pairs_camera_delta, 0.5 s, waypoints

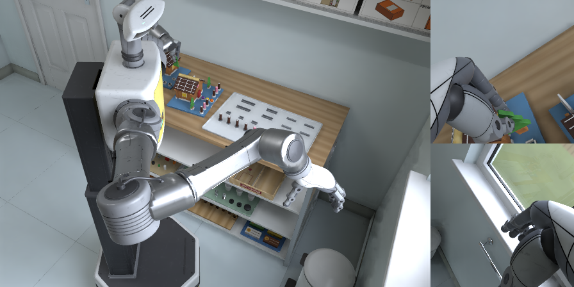R 245 146 975, -4 72 69, 100 1 5, 104, tips 9 -10 133, 25 112 135, 7 113 135, -11 113 131. L -216 -465 2080, 1 68 73, -42 66 -62, 0, tips 17 -39 134, 18 -57 136, 7 -49 68, -11 -47 60. Base. Camera 1265, 4 -72 -69

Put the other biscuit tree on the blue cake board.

R: position x=+1 y=+0 z=+0 rotation rx=-0.1 ry=+0.0 rz=+0.0 thumb thumb_x=+0 thumb_y=+0 thumb_z=+0 | L: position x=-19 y=+36 z=+53 rotation rx=+0.7 ry=-0.4 rz=-0.3 thumb thumb_x=+1 thumb_y=-12 thumb_z=-4 index index_x=+2 index_y=+12 index_z=-4 middle middle_x=+0 middle_y=+0 middle_z=+0 ring ring_x=+0 ring_y=+0 ring_z=+0 | base forward=+0 left=+0 turn_left=+0.0
